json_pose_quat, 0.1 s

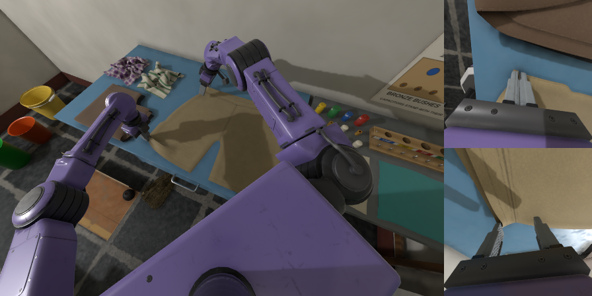R 701 -349 837, 28 16 -95, -51 86 0, 60. L 611 20 815, 0 0 -100, 50 -86 0, 4. Base. Head -35 62. Camera 102 -37 1432, 39 -27 -88, -57 -82 0
{"right": {"position": [0.701, -0.349, 0.837], "rotation": [0.157, -0.260, 0.952, 0.042], "gripper": 0.060}, "left": {"position": [0.611, 0.020, 0.815], "rotation": [0.001, 0.966, 0.260, 0.000], "gripper": 0.004}, "base": [0.000, 0.000, 0.000], "head": [-0.611, 1.081]}

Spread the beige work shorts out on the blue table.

{"right": {"position": [0.702, -0.349, 0.835]}, "left": {"position": [0.611, 0.020, 0.814], "gripper": 0.001}}
